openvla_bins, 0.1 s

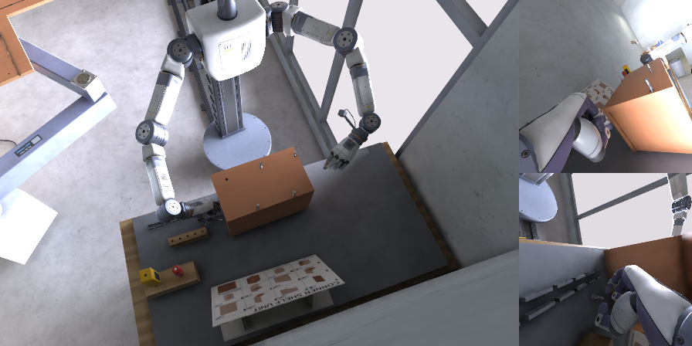R -184 181 1430, 45 64 63, 62 -73 29, 10, tips 17 29 106, 18 65 108, 6 44 74, -10 40 66, -21 39 60. L 254 -24 1329, -43 68 60, 53 -35 77, 0, tips 21 -44 80, 18 -48 125, 6 -44 74, -10 -40 66, -22 -38 59. Base. Camera 1412, 0 -43 -90

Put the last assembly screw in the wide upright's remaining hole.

128 128 128 128 128 128 27 128 128 128 128 128 128 128 128 128 128 128 128 128 128 128 128 128 128 128 128 128 0 128 128 128 128 128 128 128 128 128 128 128 128 128 128 128 128 128 128
